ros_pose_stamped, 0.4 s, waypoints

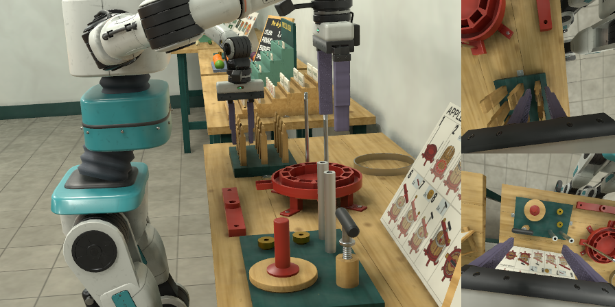R 450 -400 303, 0 0 -100, -1 100 0, 128. L 320 278 102, 0 0 -100, -100 -1 0, 36. Base. Camera 229 -1552 554, 3 97 -26, 100 -4 -5
right_pose: {position: {x: 0.4498, y: -0.4003, z: 0.3026}, orientation: {x: -0.004, y: 1.000, z: 0.002, w: 0.001}}
right_gripper: {position: 0.1280}
left_pose: {position: {x: 0.3199, y: 0.2780, z: 0.1021}, orientation: {x: -0.712, y: 0.702, z: 0.000, w: 0.000}}
left_gripper: {position: 0.0360}
base: {forward: 0.0000, left: 0.0000, turn_left: 0.000}

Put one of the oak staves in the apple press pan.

right_pose: {position: {x: 0.4498, y: -0.4000, z: 0.3029}, orientation: {x: -0.005, y: 1.000, z: 0.001, w: 0.001}}
left_pose: {position: {x: 0.3197, y: 0.2779, z: 0.1020}, orientation: {x: -0.711, y: 0.703, z: 0.000, w: 0.000}}
left_gripper: {position: 0.0000}
base: {forward: -0.0002, left: 0.0000, turn_left: 0.000}
